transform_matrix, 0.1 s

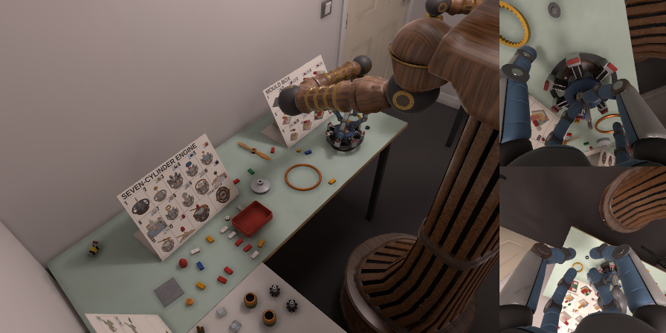R 435 -301 1116, 0 0 -100, 10 100 0, 43, tips 0 -32 179, 32 0 179, 0 31 179, -32 0 179. L 539 -27 903, -4 17 -98, -87 -50 -5, 10, tips 0 14 163, 116 0 177, -1 -15 163, -116 0 177. Base. Camera -409 981 1965, 64 -32 -70, -52 -85 -9
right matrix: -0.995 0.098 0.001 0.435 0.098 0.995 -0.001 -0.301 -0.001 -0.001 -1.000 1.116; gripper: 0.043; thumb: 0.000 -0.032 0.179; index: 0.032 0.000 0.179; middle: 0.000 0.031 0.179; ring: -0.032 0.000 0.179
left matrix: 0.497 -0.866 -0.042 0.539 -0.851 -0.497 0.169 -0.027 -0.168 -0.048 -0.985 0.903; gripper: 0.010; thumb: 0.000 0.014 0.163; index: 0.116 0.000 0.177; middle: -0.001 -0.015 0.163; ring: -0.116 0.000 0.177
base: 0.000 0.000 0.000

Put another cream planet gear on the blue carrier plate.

right matrix: -0.995 0.098 0.001 0.435 0.098 0.995 -0.003 -0.301 -0.001 -0.003 -1.000 1.116; middle: 0.000 0.032 0.179
left matrix: 0.497 -0.866 -0.043 0.540 -0.851 -0.497 0.168 -0.027 -0.167 -0.047 -0.985 0.897; gripper: 0.000; thumb: 0.000 0.010 0.160; middle: 0.000 -0.008 0.159; ring: -0.116 0.000 0.176
